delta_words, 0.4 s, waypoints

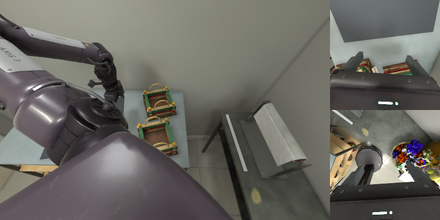R 471 281 -128, 0 100 0, 64 0 -77, 110. L -248 538 462, 1 100 0, 7 0 100, 110. Base. Head 50 52. Camera 696, 0 79 62, 100 0 0

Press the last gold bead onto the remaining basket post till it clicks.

done
